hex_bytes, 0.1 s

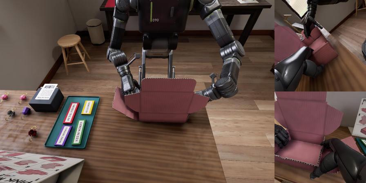R -7 615 525, 54 82 -18, -14 -13 -98, 96, tips 15 -12 123, 22 105 124, 2 109 125, -13 107 121, -27 102 104. L 217 657 476, -20 98 -2, 98 20 -9, 4, tips 17 -41 121, 22 -60 125, 4 -60 124, -12 -61 121, -28 -62 109. Base. Camera 1454, -3 74 67, 100 4 0

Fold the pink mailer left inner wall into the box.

8007F58018107FA8000008008008007F180B7F880E7F57FD80080080080080080081781785280C8147DEFFF800800800800800800800800800800800800800800800800800800
